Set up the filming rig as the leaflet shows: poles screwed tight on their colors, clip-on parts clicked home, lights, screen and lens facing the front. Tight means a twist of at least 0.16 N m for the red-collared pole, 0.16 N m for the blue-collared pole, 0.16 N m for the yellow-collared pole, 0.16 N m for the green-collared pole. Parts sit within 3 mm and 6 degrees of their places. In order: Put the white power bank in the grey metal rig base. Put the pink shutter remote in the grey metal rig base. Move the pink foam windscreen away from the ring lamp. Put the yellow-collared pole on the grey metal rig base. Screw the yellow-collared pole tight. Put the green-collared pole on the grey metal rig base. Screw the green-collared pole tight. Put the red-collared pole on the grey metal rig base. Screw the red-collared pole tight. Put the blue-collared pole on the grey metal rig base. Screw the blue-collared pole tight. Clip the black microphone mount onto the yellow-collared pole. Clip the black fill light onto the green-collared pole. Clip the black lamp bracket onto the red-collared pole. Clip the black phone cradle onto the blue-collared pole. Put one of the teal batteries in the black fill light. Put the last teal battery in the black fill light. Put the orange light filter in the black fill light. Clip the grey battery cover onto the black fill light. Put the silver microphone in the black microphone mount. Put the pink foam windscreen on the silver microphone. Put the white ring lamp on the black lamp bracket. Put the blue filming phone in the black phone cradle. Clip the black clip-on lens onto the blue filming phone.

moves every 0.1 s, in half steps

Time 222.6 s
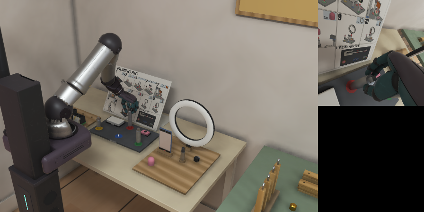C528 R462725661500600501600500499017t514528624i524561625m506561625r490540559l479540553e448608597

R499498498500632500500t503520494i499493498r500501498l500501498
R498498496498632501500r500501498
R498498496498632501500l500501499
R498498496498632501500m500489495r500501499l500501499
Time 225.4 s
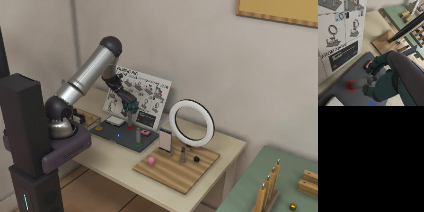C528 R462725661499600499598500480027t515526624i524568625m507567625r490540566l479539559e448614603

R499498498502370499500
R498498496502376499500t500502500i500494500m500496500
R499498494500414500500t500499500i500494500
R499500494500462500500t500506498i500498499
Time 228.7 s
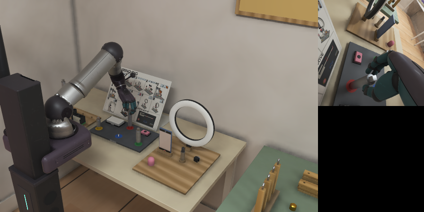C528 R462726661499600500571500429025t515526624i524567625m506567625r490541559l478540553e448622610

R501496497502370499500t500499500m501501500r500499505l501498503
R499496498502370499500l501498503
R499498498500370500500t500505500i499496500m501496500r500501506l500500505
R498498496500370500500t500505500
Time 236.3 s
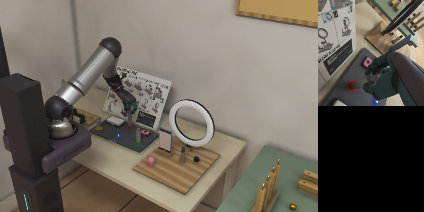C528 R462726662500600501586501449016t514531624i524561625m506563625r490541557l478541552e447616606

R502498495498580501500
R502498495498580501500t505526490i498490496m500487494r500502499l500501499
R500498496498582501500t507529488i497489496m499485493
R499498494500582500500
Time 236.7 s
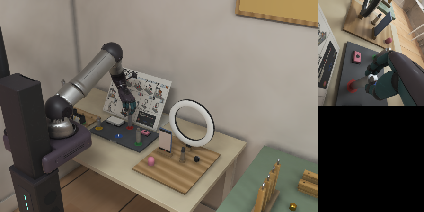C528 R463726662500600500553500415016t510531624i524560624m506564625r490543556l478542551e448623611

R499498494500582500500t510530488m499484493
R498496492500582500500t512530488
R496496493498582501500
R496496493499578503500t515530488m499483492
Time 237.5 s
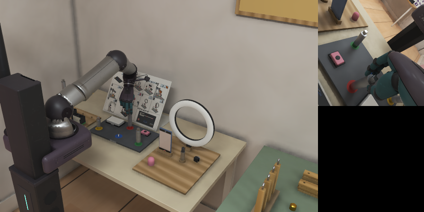C528 R463726661500600500490500401014t505532623i524559624m506563625r490543556l478542551e452633612

Rt522528490i498492497
hold
Rt512514496i499496498m500493497
Rt499500500i499500500m499500500
Rt498498500i499502500m500502500
Rt498497499i499503500m500504500
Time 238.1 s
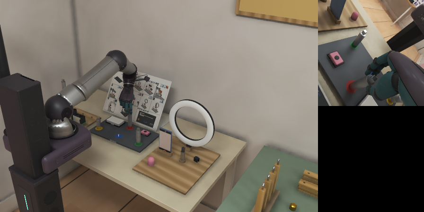C528 R462726661500600500489500401019t506528624i524561625m506564625r490543556l478542551e452633612

Rt502490499i500510500m500511500r500499502l500499501
Rt506489500i500513500m500508500r500497503l501497503
Rt507493501i500509501r500499505l500499504
Rt505499501r500499503l500499503
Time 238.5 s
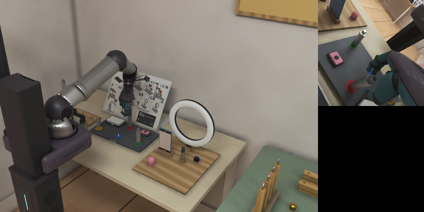C528 R462726661500600500489500401040t512519624i524574625m506573625r490541560l478540554e452633612

R501494497t503501500r500501505l501499506
R501486497t502501500r500499505
R501474497r500499505
R499464498r500500502
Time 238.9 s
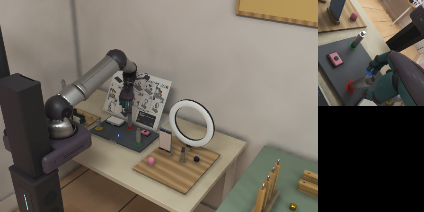C528 R462723661500600500489500401038t514520624i524574626m506573625r490540566l479539559e452632612

R499458498r500500501
R499456498
R501460497
R501468497
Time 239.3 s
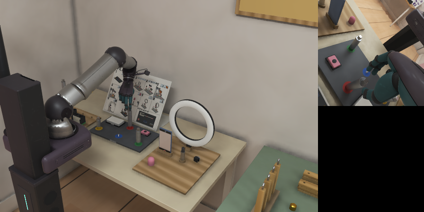C528 R462716661500600500489500401038t514520624i524574626m506573625r490540566l479539559e451628610

R501478497
hold
hold
hold
R487496505500494500500t501497500i500503500m500503500
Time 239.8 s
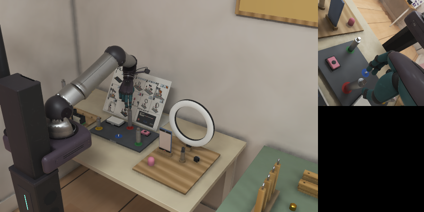C528 R462714661500600500489500401038t514520624i524574626m506573625r490540566l479539559e451627610

R474492511500488500500
R456488520500480500500
R448486525500474500500
R438484532500466500500
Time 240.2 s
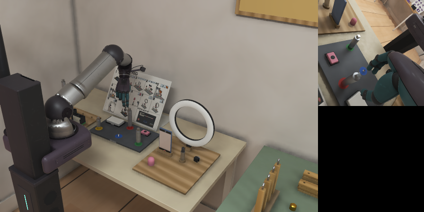C528 R456713664499600500499500400044t515517624i524576626m506576625r490540566l479539559e448626612

R432482535502458499500
R427482538502454499500
R426482536502450499500
R428482535500448500500
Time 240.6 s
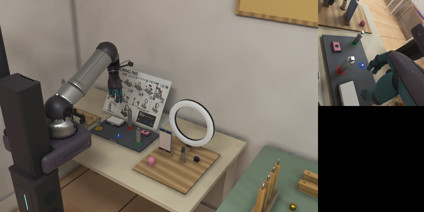C528 R444710671500600500525500403044t515517624i524577626m506576625r490540566l479539559e440624616

R432482535500446500500e447488523
R434484534500446500500
R436484533500446500500
R437484530500446500500
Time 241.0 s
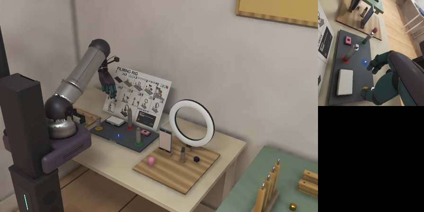C528 R434708677500600500551500414044t515517624i524577626m506576625r490540566l479539559e432622620

R439484529502444499500
R439484529502444499500
R439484529502444499500
R441484530500444500500
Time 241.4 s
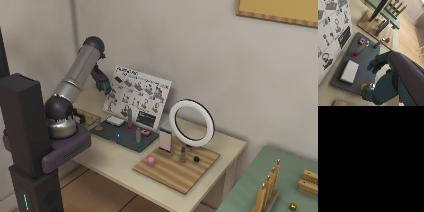C528 R422705683500600500579500439044t515517624i524577626m506576625r490540566l479539559e425619621

R443486529500442500500
R443484529500442500500
R442484528502442499500
R442484528502444499500
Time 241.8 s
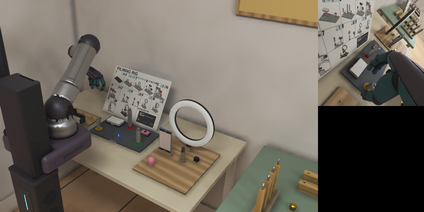C528 R412702689500600500595500470044t515517624i524577626m506576625r490540566l479539559e420617621

R442486528500444500500
R440486528501444502500
R441484530501442502500
R443484529503442501500
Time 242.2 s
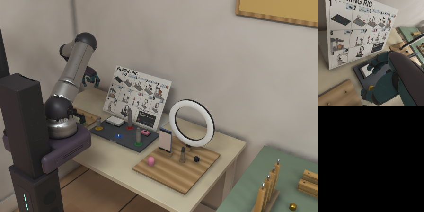C528 R402700694500600500600500503044t515517624i524577626m506576625r490540566l479539559e417615621

R440484528502442499500
R440484528502444499500
R440484528500444500500
R440484531501444502500
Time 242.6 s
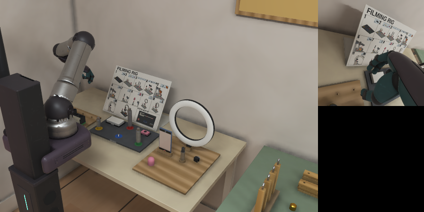C528 R392698700500600500593500537044t515517624i524577626m506576625r490540566l479539559e415614620

R438484532501444502500
R438482532503446501500
R435482531503446501500
R433482532502446499500
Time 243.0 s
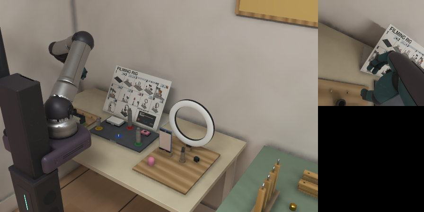C528 R381695706500600500576500565044t515517624i524577626m506576625r490540566l479539559e414614620

R432484535500448500500
R431484536500450500500
R432486535501454502500
R433490532501458502500
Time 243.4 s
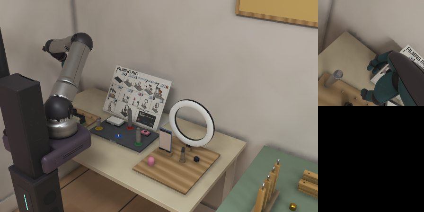C528 R369693713500600499553500585044t515517624i524577626m506576625r490540566l479539559e412616623

R439494529503464501500
R448502527501472502500
R455508521501478502500
R467516515501484502500
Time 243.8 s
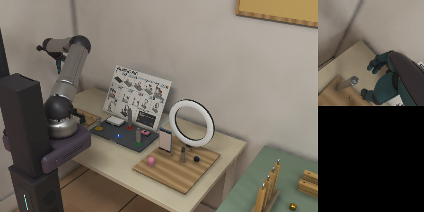C528 R359693718500600499536501593044t515517624i524577626m506576625r490540566l479539559e409621626

R480520508502490499500
R490514503
R496506500
hold
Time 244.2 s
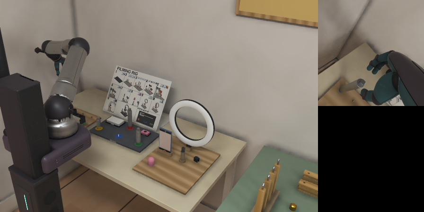C528 R356696719500600500532500595044t515517624i524577626m506576625r490540566l479539559e407623627

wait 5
R503496496
hold
hold
hold
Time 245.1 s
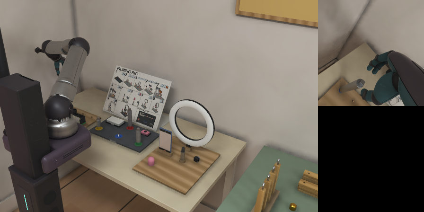C528 R356696719500600500532500595044t515517624i524577626m506576625r490540566l479539559e408623627

R500510496500496500500
R500522496
R500538496500496500500
R501544497
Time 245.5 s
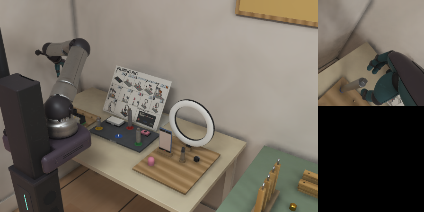C528 R356700719500600500530500595044t515517624i524577626m506576625r490540566l479539559e408624628

R499548498
R499544498
R501534497500498500500
R500526496
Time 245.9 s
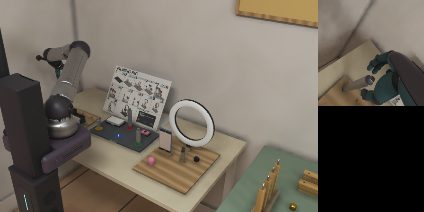C528 R356707720500600500530500596044t515517624i524577626m506576625r490540566l479539559e408628629

R500514496
R501506497
R501500497
Rt500506500i500494500m500495500
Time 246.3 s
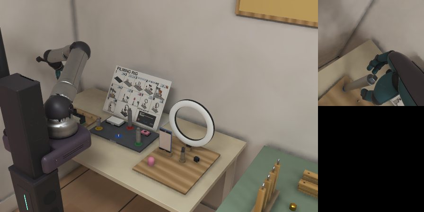C528 R356709719500600500529500596044t515517624i524576626m506576625r490540566l479539559e408628630

hold
Ri500494500
Rt500504500i500494500m500495500
Rt500503500i500494500
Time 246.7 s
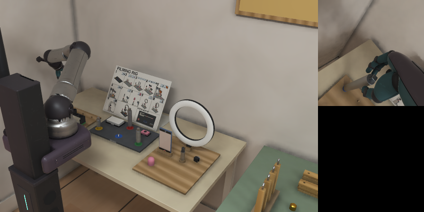C528 R356709719500600500529500596030t515524624i524568626m506569625r490540566l479539559e408628630

Rt500503500i500494500m500495500
Rt500504500i500494500m500495500
Ri500494500m500495500
Rt499504500i500493499m500495500
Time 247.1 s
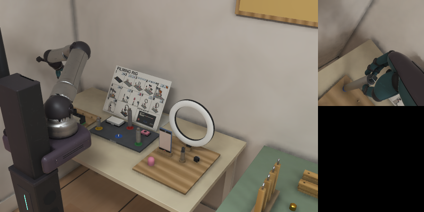C528 R356709719500600500529500596021t515527624i524561626m506563625r490540566l479539559e408628630

Rt499499500i500498499m501495500
Rm500495500
Rt501507499i499496499m500499499
Rt502516496i498493498m500497498r500500497l500500498
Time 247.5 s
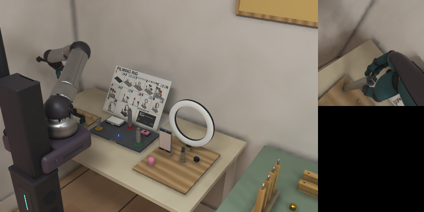C528 R356709719500600500529500596019t515526625i524559625m506561625r490540566l479539559e408628630

hold
Rt502515496i498492497m500495497r500500497l501500497
R501494497i499491497m499494497r500500497
R501488497t502515496r500500497l501501497
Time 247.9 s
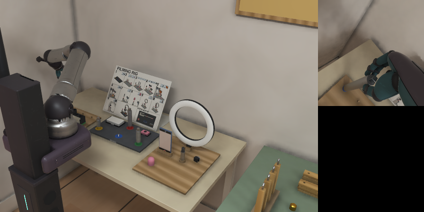C528 R356709719500600500529500596018t515528624i524560625m506561625r490540562l479539556e408628630

R501478497r500500497
R501470497i498491497r500500497l500500498
R501466497t502516495m500493497l500500498
R501464497t502517495i498490497r500501497l500500498
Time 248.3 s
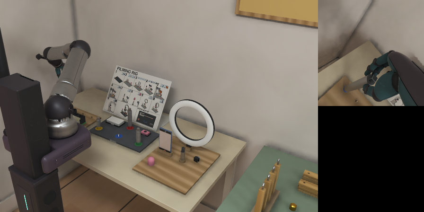C528 R356705719500600500529500596017t515528624i524560625m506561625r490540559l479540553e408627629

R501468497t502519495i498489497m500492497l500501498
R501474497t502520494i497488496
R500482496r499501499l500501499
Rl500501499
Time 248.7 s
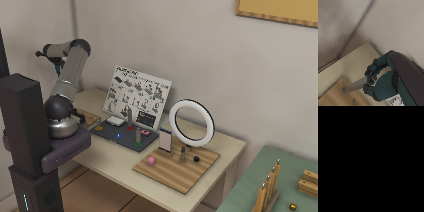C528 R356701719500600500529500596017t515528624i524559626m506561625r490541556l479541551e408625628

hold
Rr500502499
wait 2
R512490489
R525484478
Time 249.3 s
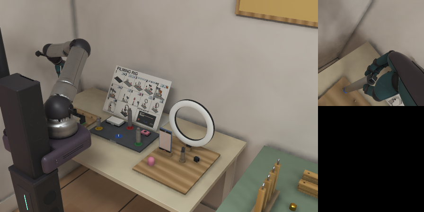C528 R356701719500600500529500596017t514528624i524559626m506561625r490543556l478541551e409624628

R548480466
R566484457
R589490454501502502500
R604494453
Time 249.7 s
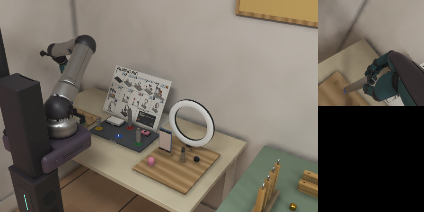C528 R366698713500600500529500596017t514528624i524559626m506561625r490543556l478541551e418618622

R618496457
R622496457
R623496455
R622494448501500502500
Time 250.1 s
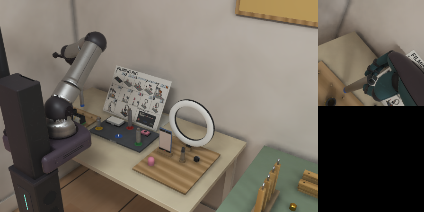C528 R387698706499600501530500595017t514528624i524559626m506561625r490543556l478541551e431611613

R616496436
R610496425
R599496413
R593496405
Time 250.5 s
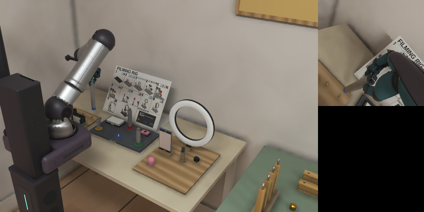C528 R406698694498600501530499595017t514528624i524559626m506561625r490543556l478541551e442604599

R585496398501502502500
R580498393
R577498391
R574498390
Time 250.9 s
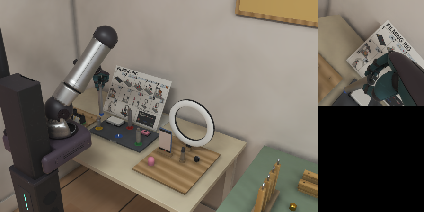C528 R420697676498600502531499595017t514528624i524559626m506561625r490543556l478541551e446596581

R573498388
R573498388
R573500393
R569502399
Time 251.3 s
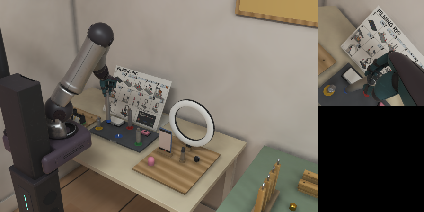C528 R433697658498600502531499595017t514528624i524559626m506561625r490543556l478541551e444589563

R564506411
R559510422t504519494i498487495
R551514438501500502500
R544520450
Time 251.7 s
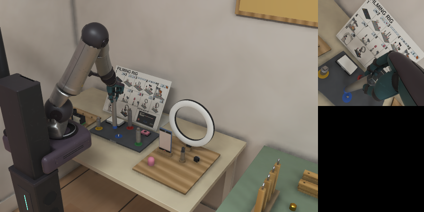C528 R444699644497600502531499595017t515528624i524559626m506561625r490543556l478541551e441586552

R533524467
R520526478
R508518489
hold
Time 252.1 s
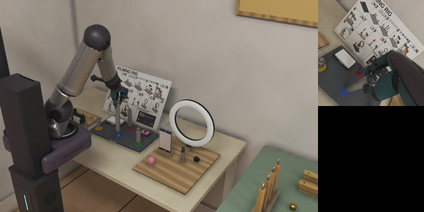C528 R448703639497600502531499595017t515528624i524559626m506561625r490543556l478541551e444588550

hold
R499500498
hold
hold
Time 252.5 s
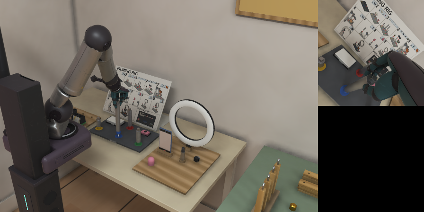C528 R448703639497600502531499595017t515528624i524559626m506561625r490543556l478541551e444588550

hold
R499502498
R499506498
R499508498
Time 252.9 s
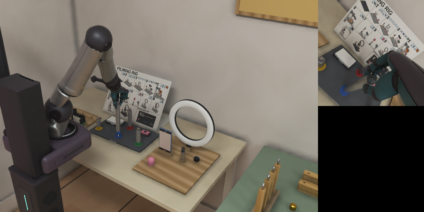C528 R448704639497600502531499595017t515528624i524559626m506561625r490543556l478541551e445589550

R499508498
R499506498
R499506498
R499508498
